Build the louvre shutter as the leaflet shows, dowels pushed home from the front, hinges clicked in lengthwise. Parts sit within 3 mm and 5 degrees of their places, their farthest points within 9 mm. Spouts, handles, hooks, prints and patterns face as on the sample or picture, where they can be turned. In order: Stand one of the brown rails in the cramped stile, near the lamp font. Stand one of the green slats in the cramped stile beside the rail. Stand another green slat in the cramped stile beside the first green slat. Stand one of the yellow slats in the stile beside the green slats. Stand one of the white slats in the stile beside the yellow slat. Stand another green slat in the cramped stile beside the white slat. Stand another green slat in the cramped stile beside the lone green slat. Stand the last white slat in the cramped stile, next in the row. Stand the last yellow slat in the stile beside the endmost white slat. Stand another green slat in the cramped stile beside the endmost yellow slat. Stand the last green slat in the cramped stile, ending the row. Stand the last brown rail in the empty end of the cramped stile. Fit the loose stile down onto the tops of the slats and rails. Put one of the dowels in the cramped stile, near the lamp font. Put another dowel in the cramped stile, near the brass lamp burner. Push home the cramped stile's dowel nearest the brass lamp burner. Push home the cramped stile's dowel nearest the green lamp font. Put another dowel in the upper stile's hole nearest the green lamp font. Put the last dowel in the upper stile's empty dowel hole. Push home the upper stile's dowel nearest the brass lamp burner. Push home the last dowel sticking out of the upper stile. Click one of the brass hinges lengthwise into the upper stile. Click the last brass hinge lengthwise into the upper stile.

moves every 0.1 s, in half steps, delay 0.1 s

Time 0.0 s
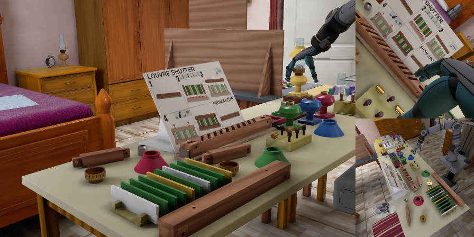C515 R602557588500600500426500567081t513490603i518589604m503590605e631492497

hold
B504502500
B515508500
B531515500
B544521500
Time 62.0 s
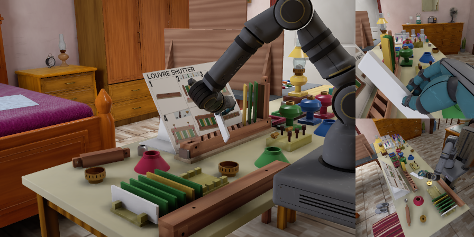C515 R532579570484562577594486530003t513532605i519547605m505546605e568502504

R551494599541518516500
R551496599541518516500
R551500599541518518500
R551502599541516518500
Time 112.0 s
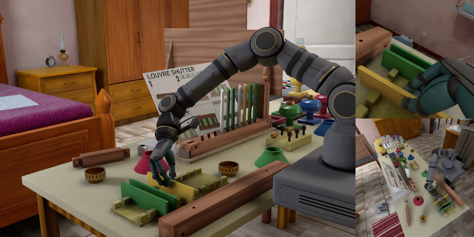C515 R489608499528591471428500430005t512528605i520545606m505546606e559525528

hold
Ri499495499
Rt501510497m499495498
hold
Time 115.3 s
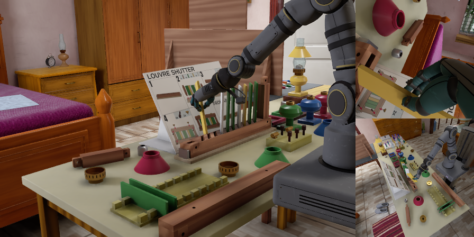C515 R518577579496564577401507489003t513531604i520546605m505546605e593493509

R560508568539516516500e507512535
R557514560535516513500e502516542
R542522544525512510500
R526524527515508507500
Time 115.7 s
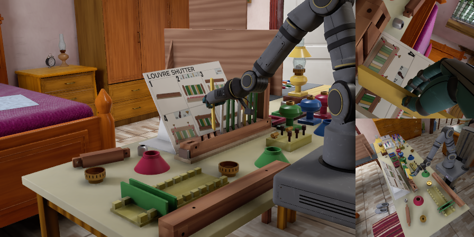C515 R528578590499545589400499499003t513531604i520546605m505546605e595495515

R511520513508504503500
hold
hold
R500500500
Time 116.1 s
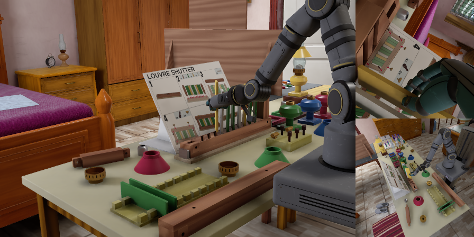C515 R531581593501541591400497502003t513531604i520546605m505546605e595498521

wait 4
R498500500
hold
hold
hold
R498504504
R493508505502500502500
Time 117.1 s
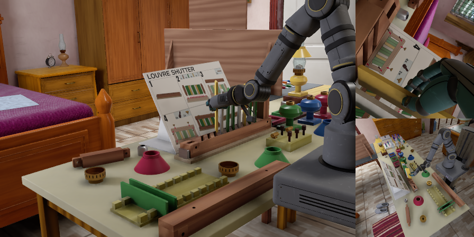C515 R531581593501541591400497502003t513531604i520546605m505546605e595498521

R494512503
R498516502502502502500
R500522498502502502500
R502530498502502502500
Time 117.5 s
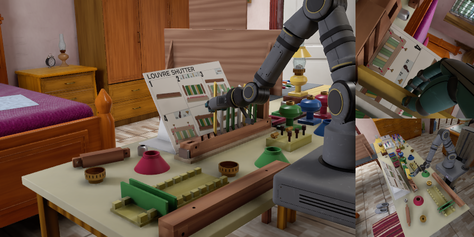C515 R530582593500540592400496502003t513531604i520546605m505546605e594499523

R502534500i498494498
R502536500
R500526500
hold
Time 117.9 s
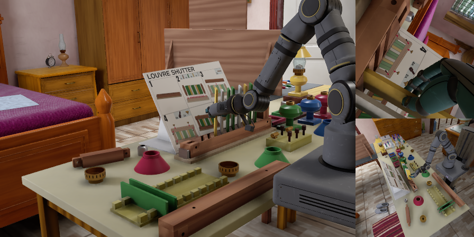C515 R530588593501539592400495503003t513531604i520546605m505546605e592502528

hold
hold
Rt501508497i499496498m500496498
Rt500503499i500499499m500499499
Rt500499500i500501500m500501500
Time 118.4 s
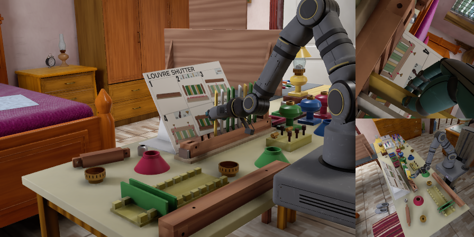C515 R530590593501539592400495503003t513531604i520546605m505546605e592503529

Rt500499500i500501500m500501500
Rt500498500i500502500m500502500
Rt500497500i500502500m500502500
Rt500496500i500503500m500504500
Rt500498500i500505500m500504500
Ri500504500
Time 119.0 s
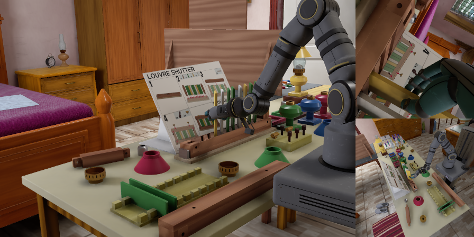C515 R530590593501539592400495503011t512526604i520549605m506550605e592503529

hold
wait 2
R500498498
R499494484
R497488466498500500500
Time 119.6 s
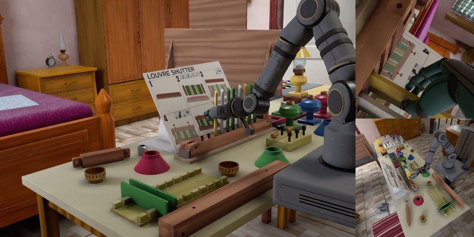C515 R530590593501539592400495503014t512526604i520553605m506552605e592503529

R487486441492496497500
R477488424485492493500
R464494410475486490500
R453500403467482487500
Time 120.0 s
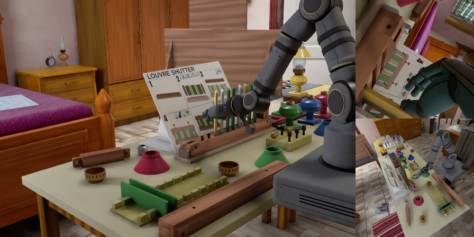C515 R527588582499544590400498500014t512526604i520553605m506552605e591500523

R447504401463482485500
R445506400461480482500
R445506400461480482500
R445506400461480484500
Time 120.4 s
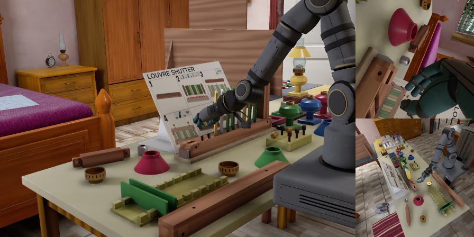C515 R518589565495562578401506489014t512526604i520553605m506552605e591495513

R445506400461480484500
R445508402461480484500
R445508404461480484500
R445508404463480485500
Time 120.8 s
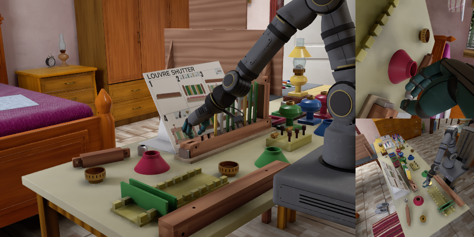C515 R509591547493579561404511475014t512526604i520553605m506552605e589494508

R443506402463480487500
R443506402463478487500
R443506402461478484500
R443508402461478482500
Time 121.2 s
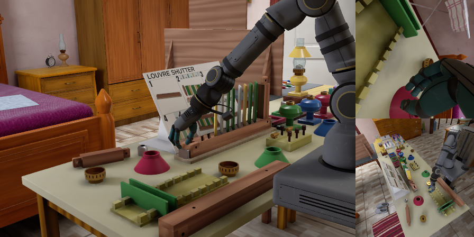C515 R499593530494591541409512461014t512526604i520553605m506552605e582495503

R443508402461480482500
R443510402463480485500
R445510402461480484500
R443510402461480486500
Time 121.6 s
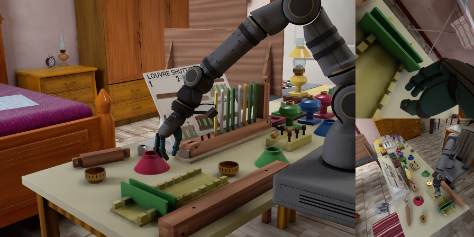C515 R489595512500598520415511448014t512526604i520553605m506552605e572499503

R443508402461480484500
R443510404463480487500
R448514411465482487500
R453522419467484487500
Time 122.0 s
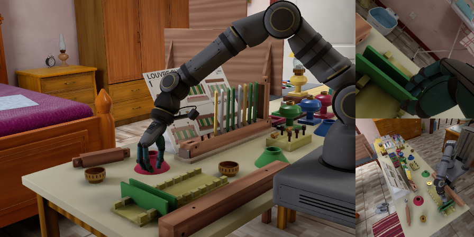C515 R479596494508600498423505436014t512526604i520553605m506552605e562507505

R467528443477488492500
R479534464484492495500
R491526485
hold
